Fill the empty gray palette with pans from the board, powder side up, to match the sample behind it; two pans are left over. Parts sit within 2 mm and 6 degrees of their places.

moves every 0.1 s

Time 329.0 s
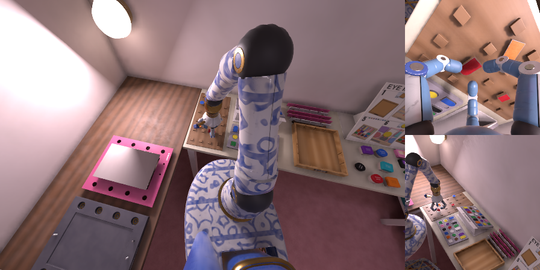C561 R511672355500600501492499600037t500473632i523513632m477513632e526541313

R501511501500494500500
R501512501
R500509500
R500505500
hold
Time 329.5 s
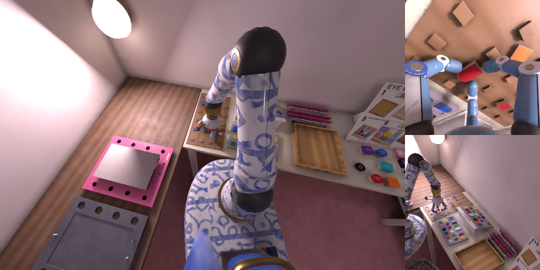C561 R511677355499600501486499599037t500473632i523513632m477513632e526543317

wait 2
Rt500505500i496498500m504497500
hold
Ri496498500
Rt500503500i496497500m504498500
Rt500498500i496497500m500500501
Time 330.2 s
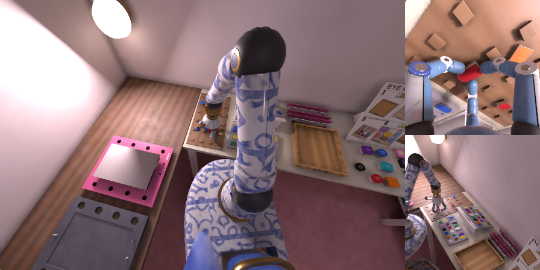C561 R511677355499600501486499599028t500478632i519511633m481511633e526543317

Rt500499500i499499499m502499499
Rt500502498i497498497m504497496
Rt500505498i495497496m507496496
hold
Rt500503498i498499499m503497498
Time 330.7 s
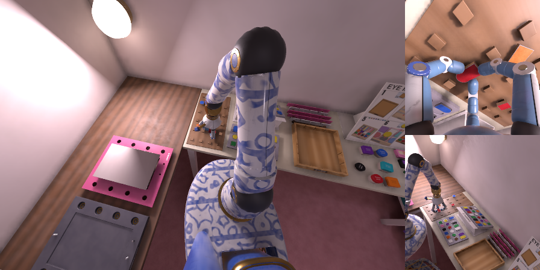C561 R511677355499600501486499599025t500477632i516509631m483511632e526543317

hold
hold
R500494499m503496498
R501488499500499500500
R506488499500493500500
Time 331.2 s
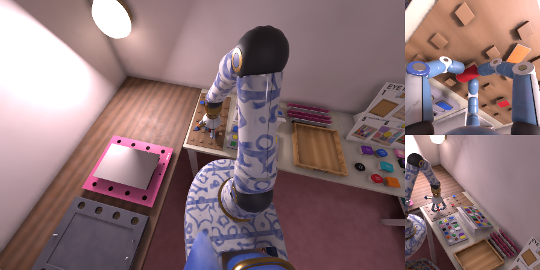C561 R511675355499600501486499599025t500477632i516509630m483511632e526542315

R513491499500487500500
R522496497500481500500
R529498496500477500500t500504498m503495497
R537499495499475499500m504494497
R543500494499475499500i498498499m504494496
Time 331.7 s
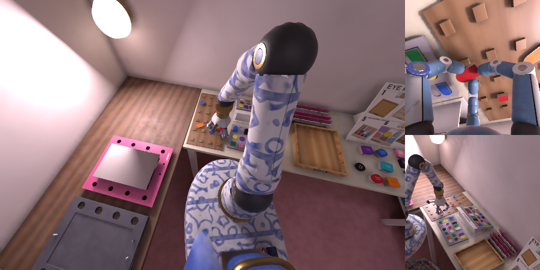C561 R525672353500600501451499587025t500477632i515509630m483511632e537540312

R546500494500475500500t500505497
R546500494500475500500i498499499
R545500494500474499500m504494496
R545500494500474499500
R546500494500475499500
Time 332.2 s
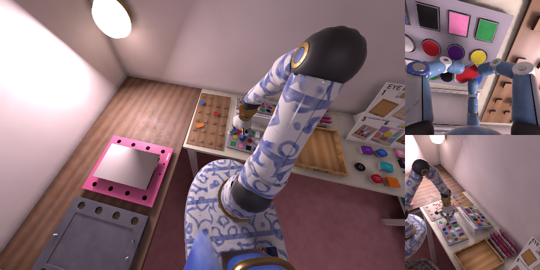C561 R549672350499600501416499554024t500477632i515509630m483511632e553539308

R547500494499475499500
R545500494499475499500
R544501494500474500500
R541504494500474500500
R535506495500475499500
